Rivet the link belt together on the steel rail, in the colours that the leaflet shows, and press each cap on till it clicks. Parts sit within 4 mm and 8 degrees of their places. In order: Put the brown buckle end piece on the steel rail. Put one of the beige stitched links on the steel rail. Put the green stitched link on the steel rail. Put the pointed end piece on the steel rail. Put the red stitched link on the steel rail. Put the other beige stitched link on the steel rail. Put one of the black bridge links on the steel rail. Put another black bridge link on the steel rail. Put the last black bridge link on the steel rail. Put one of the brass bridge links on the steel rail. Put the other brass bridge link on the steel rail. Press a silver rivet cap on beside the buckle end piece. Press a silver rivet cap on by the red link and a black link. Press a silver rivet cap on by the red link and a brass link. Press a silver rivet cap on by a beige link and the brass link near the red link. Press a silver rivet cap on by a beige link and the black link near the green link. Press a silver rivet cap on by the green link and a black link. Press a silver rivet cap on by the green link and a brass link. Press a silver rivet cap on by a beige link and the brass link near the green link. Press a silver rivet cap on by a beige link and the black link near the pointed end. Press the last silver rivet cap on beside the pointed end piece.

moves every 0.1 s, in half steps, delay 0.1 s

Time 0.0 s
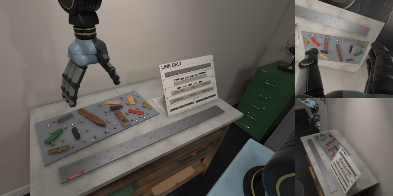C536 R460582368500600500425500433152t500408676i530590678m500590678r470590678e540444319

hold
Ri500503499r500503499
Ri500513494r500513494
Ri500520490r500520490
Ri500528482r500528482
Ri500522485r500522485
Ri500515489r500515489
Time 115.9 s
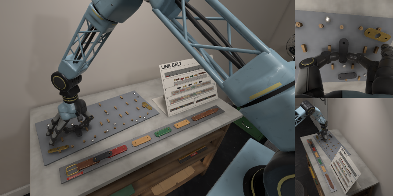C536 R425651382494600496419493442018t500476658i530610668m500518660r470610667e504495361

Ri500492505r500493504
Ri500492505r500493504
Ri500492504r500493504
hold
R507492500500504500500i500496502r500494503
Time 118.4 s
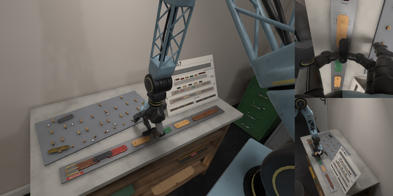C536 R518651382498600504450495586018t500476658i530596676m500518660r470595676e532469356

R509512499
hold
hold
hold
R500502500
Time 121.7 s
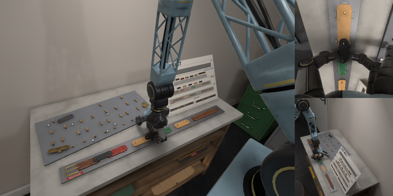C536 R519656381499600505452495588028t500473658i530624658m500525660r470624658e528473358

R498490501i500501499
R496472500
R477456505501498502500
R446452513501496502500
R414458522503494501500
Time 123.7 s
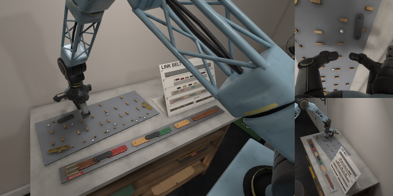C536 R422644406491599511436485575028t500473658i530624657m500525660r470625657e490491342

R426530519
R451528512502498503500
R474520507
R490510504
hold
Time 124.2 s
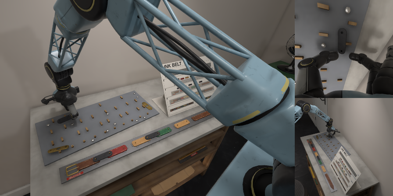C536 R408651409489599512434483573028t500473658i530624657m500525660r470625657e482506344

R503500501
hold
R500502500
R500506500501498502500
R502510499
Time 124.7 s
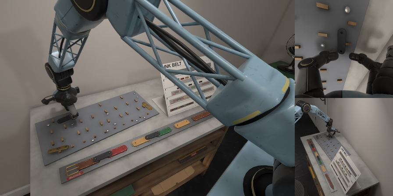C536 R408652409488598513434483573028t500473658i530624657m500525660r470625657e482506345

R502510499
R502508499498500501500
R500508500
R501510502
R500510500
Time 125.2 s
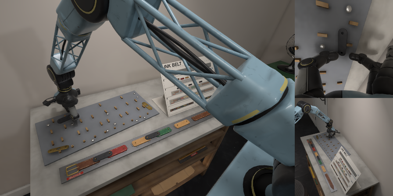C536 R408654409487598512433483572028t500473658i530624657m500525660r470625657e482507346

R500510500
R500508500
R500510500
R500510500
R500508500
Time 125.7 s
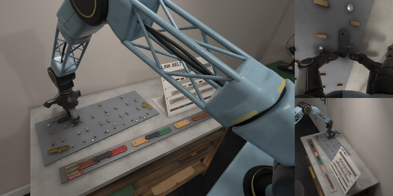C536 R408657409487598512433483572028t500473658i530624657m500525660r470625657e481509346

R500500500
hold
Rt500499500
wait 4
Rt500504500m500496500
Rt500505500m500495500
Rm500495500
Rt500504500m500495500
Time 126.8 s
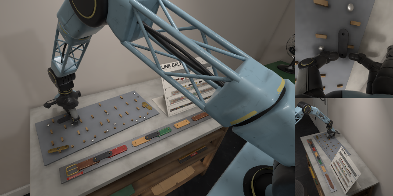C536 R408657409487598512433483572024t500475658i530624657m500522660r470625657e481509346

Rt500503500m500495500
Rt500499499i500499501m500498499
Rt500501498i500495504m500496497r500497502
Rt500503497i500493506m500493496r500493506
R500492500i500492506m500494497r500492507
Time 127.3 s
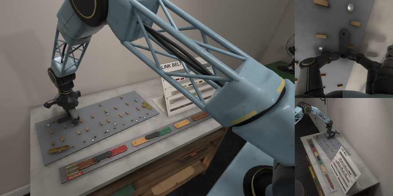C536 R408657409487598512433483572019t500476658i530623658m500518660r470624658e481509346

R500478500t500506497i500492506m500494498r500492506
R502466499i500492506r500492506
R502460499i500492505r500492506
R500468500i500492505r500492505
R500486500500500500500i500492505r500492505
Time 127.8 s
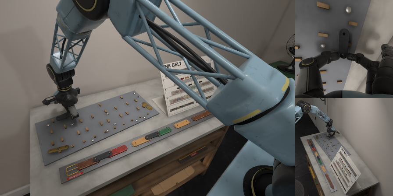C536 R408651409487598512433482572017t500477658i530612667m500517659r470612667e483505345

R501498502i500492505r500496503
Ri500492504m500495499r500494503
Ri500491504r500496502
Ri500493504r500501499
R503498498500502500500
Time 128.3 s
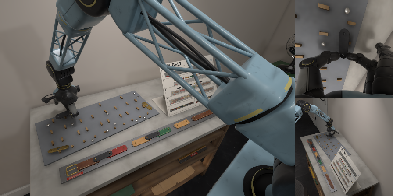C536 R408649409487598512433482572017t500477658i530599674m500517659r470601675e483503345

R515488498500506500500
R532478498500512500500
R553474497500528500500
R570478491497544499500
R587480487496556498500
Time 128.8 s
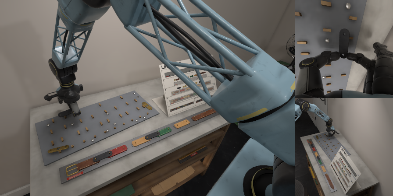C536 R416645408489598514445482581017t500477658i530595676m500518659r470603674e485495341

R598482487496560498500
R604486484496562498500
R605488483496564498500
R607490482496564498500
R610492482496562498500
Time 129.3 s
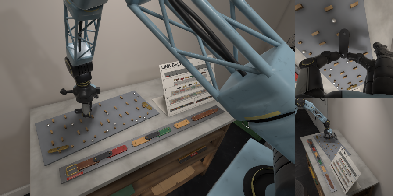C536 R439642405496599515489485598017t500477658i530595676m500518659r470603674e488486333

R608494483496562498500
R609494485497562499500
R609496485497562499500
R609496485497560499500
R607498486497562499500
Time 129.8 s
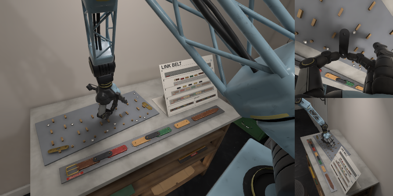C536 R470640400504599512548488587017t500477658i530595676m500518659r470603674e493477328

R608500488497562499500
R608500488496562500500
R608502490496562500500
R607502493498562501500
R606502494498562501500
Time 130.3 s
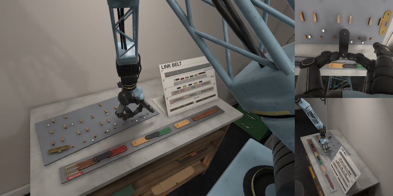C536 R498640397507600506587491548017t500477658i530595676m500518659r470603674e499473331

R607502496498564501500
R606506499498564501500
R604506503499564503500
R602508504499564503500
R601508506499564503500
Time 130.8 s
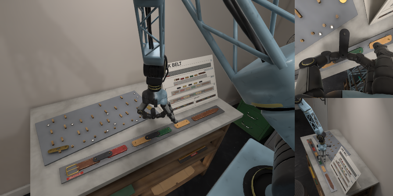C536 R524641396507600501600494493017t500477658i530595676m500518659r470603674e507471340

R598510513501564502500
R596512517501564502500
R594516521501564502500
R591518527501566502500
R584522532503564501500
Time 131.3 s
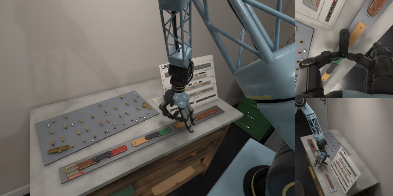C536 R549644400504600499579496439017t500477658i530595676m500518659r470603674e516476353

R573524532503556501500
R559528529502546499500e510538546
R542528521500526500500e510534538
R526526514500510500500e512526530
R513516506e511512517
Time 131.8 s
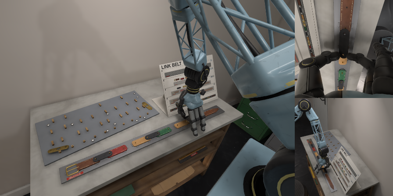C536 R565651407503600498550497413017t500477658i530595676m500518659r470603674e520484364

Re503504505
R500500500
hold
hold
hold
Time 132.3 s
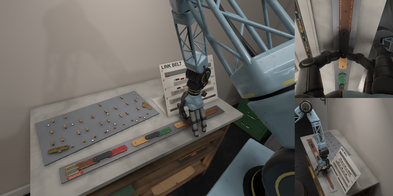C536 R566652407503600498549497413017t500477658i530595676m500518659r470603674e520485365

R500500500t500506496i500499500m500495499
R500504500
R503506501501500502500
R503506501
R503506501
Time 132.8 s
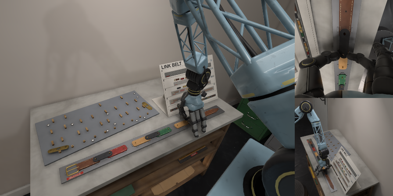C536 R566653407502600499549498413018t500477658i530594677m500518660r470603674e522485366

R499508498
R497510499
R500510500
R500510500
R500508500
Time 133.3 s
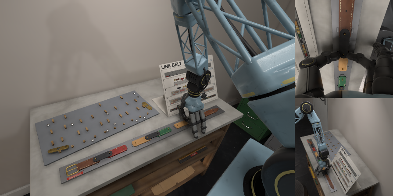C536 R566655407502600499550498413018t500477658i530594677m500518660r470603674e522486367

R500506500
hold
hold
R502502499t500504498m500495498r500504498
R502500499t500501500m500498500r500501499
Rt500499500m500501500r500501500
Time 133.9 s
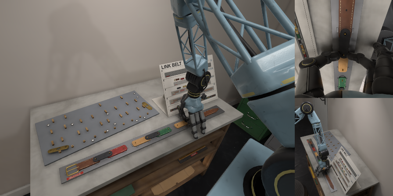C536 R566656407502600499550498413018t500478657i530594677m500519660r470604673e523487368

Rr500499501
Rt500499500m500501500
Rt500498500m500501500
Rt500496500i500504498m500505500r500502499
Rt500495500m500507500
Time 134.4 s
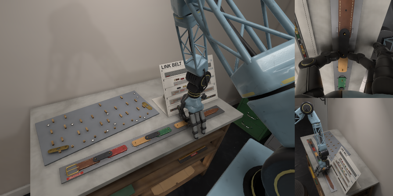C536 R566656407502600499550498413020t500476657i530594677m500520660r470604673e523487368

Rt500497500m500507500
Ri500510495m500503500r500507495
Ri500518489m500499500r500508494
Rt500500501i500520488r500514489
R500496500t500498501i500517488m500501500
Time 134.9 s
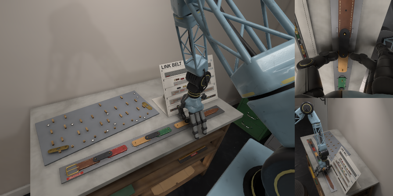C536 R566656407502600499550498413030t500472657i530608669m500526660r470608670e523487368

R496480498i500511491r500511492
R488464496500496500500i500506494
R466458484500482500500i500504496
R440460472500466500500i500503498r500506495
R419468462500454500500r500505495
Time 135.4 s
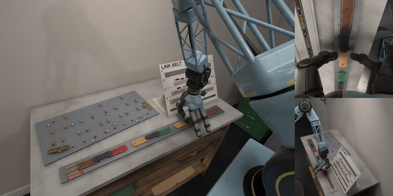C536 R563650406502600499554498416033t500471658i530623658m500527660r470619662e521482363

R407474458500446500500
R398480456498440501500
R398482459500440500500e463474438
R395486458500442500500r500501499e461480439
R393490459500442500500e463484443
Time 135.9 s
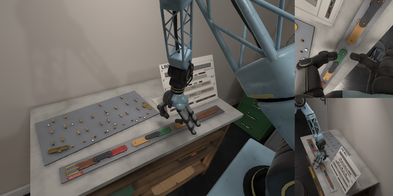C536 R540644396502600500587498450033t500471658i530625657m500527660r470624657e514472347

R393492459497442499500e468488447
R391492460497442499500e469490448
R390494461498442501500e468494449
R390496461498444501500e466498451
R391498463500444500500e466500455
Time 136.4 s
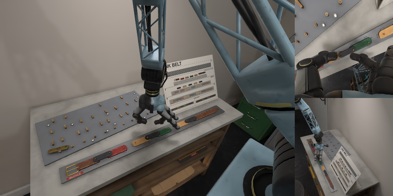C536 R509641385503600501600497506033t500471658i530625657m500527660r470624657e502469330

R389498464500444500500e468502457
R389500464498444501500e467506459
R389500464498444501500
R388500465501442502500
R388502465501442502500
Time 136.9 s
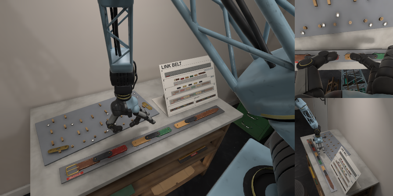C536 R483641377503600501587497549033t500471658i530625657m500527660r470624657e495471321

R389504467498444501500
R390506468498444501500
R389506467500444500500
R389508467500444500500
R386512466500442500500
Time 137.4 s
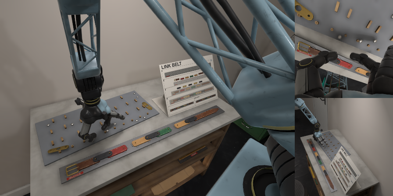C536 R451642367502600502547497588033t500471658i530625657m500527660r470624657e485477312

R388514470499442503500
R390516468499442503500
R396518471500444500500
R406522475500450500500
R422526478501458502500
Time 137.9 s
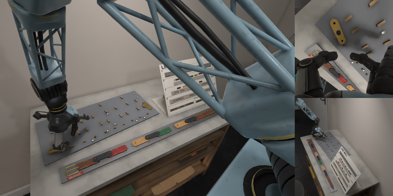C536 R426646360501600503502497600033t500471658i530625657m500527660r470624657e478485310

R445526485499474503500
R464524488499488503500
R482516495
R494506499
hold
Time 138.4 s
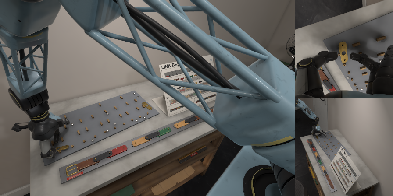C536 R412652356501600503481497598033t500471658i530625657m500527660r470624657e472493311

hold
hold
R500502500
R500506500
R500510500
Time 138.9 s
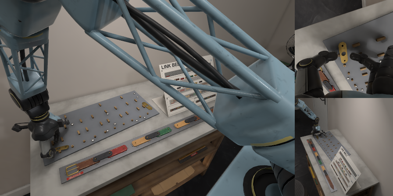C536 R412652356500600503481497598033t500471658i530625657m500527660r470624657e472493311

R500510500
R500510500499500503500
R500510500
R503510501
R502508499
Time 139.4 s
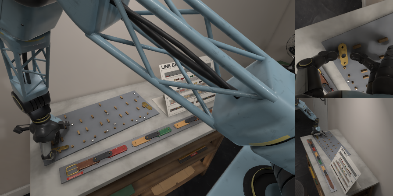C536 R412655356499600503481497598033t500471658i530625657m500527660r470624657e472495312

R500508500
R500508500
R501510502
R501508502
hold
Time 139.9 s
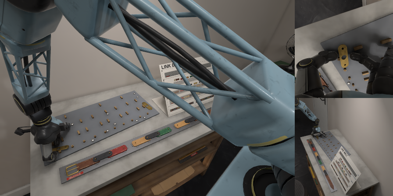C536 R412658356499600503481497598033t500471658i530625657m500527660r470624657e471496313

hold
Rt500502500m500498500
Rt500505500m500495500
hold
Rm500495500
Rt500503500m500495500
R500500500m500495500
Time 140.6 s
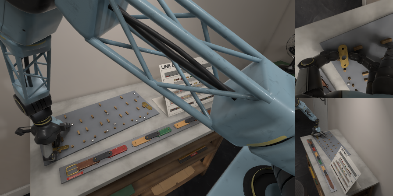C536 R412658356499600503481497598024t500475658i530625657m500522660r470624657e471497313

Rt500503500m500495500
Rt500499500m500499500
Rt500500499i500499501m500497498r500499502
Rt500502498i500496503m500495497r500496504
R500500500i500494505r500493506
R500488500t500503499i500493506m500494498r500493506
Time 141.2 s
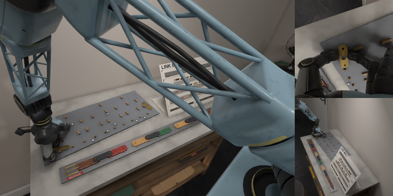C536 R412658356499600503481497598020t500475657i530623658m500519660r470624658e471497313

R500474500t500504499i500492506r500492506
R500462500i500492506m500493497r500492506
R502460499t500505498i500492506m500492496r500492506
R502474499t500505499i500492505r500492505
Ri500492505m500491496r500492505
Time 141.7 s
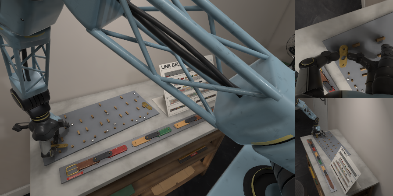C536 R412651356499600503481497598018t500477657i530612668m500518660r470611668e473491311

Rt500504499r500492505
Ri500493504r500492505
R503496501
R513486501502498499500
R530474502502496499500i500496502m500491495
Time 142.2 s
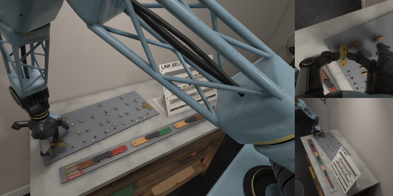C536 R412650356499600503481497598017t500478657i530601674m500518661r470600674e474491311

R558466506504492500500
R585466510504490500500
R609474511506488498500
R622480512506486498500i500498501
R629488513506486498500
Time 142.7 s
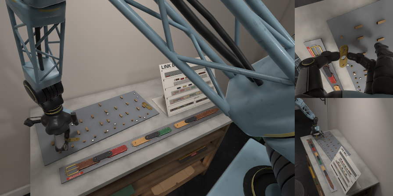C536 R429643358499600506474494596017t500478657i530598675m500518661r470599675e482480311

R632494513506486498500
R632504513508486497500
R629508513508486497500
R627516514506486498500
R625524513507486500500
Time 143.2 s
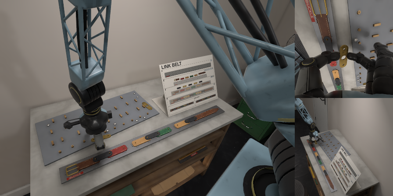C536 R465643361498599513460487591017t500478657i530597676m500518661r470599675e497467318

R609532511506488498500
R588538508506490498500
R558538506503494498500t500503499i500499500m500490494
R535534503502496499500
R514520500
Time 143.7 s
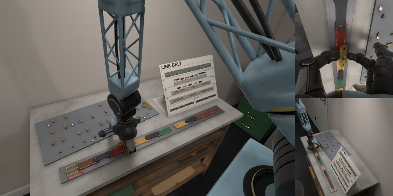C536 R488651364496598518452483586017t500478657i530596676m500518661r470599675e499471328

Ri500499500
hold
hold
hold
R500502500
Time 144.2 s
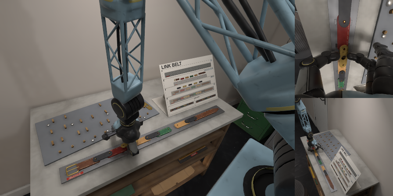C536 R489653364496598518452483586017t500478657i530595676m500518661r470599675e499471329

R500504500
R500506500503498501500
R501506502
R500506500
R500508500
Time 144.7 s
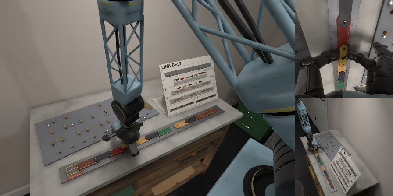C536 R489655364496598519451482585017t500477657i530595676m500518661r470599675e497473329

R500510500
R500510500
R500508500
R500508500
hold
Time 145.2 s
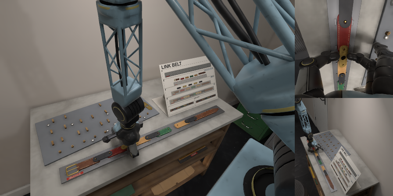C536 R489656364496598519451481585018t500477657i530595676m500518660r470599675e496474330

R500498500
hold
hold
hold
hold
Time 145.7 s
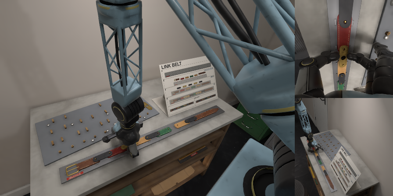C536 R489656364496598519451482585018t500477657i530595676m500518660r470599675e496474330

hold
Rt500502500m500494497
Rt500501500m500499500
Rt500499500m500501500
hold
R500502500t500499500m500501500
Rt500498500m500502500
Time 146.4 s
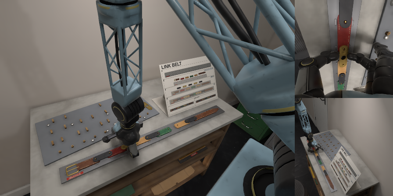C536 R489656364496598519451482585020t500475658i530595676m500519660r470599675e496474329

Rt500495500m500505500
Rt500494500m500505500
Rt500494500
Rt500494500
hold
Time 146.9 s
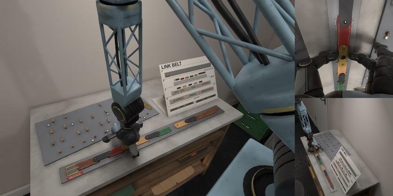C536 R489656364496598519451482585029t500471657i530595676m500524660r470599675e496474330

hold
hold
Rt500499502
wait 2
R501482502t500500502
R503464508500498500500
R507454522498486501500t500502501i500509496m500501500r500507496
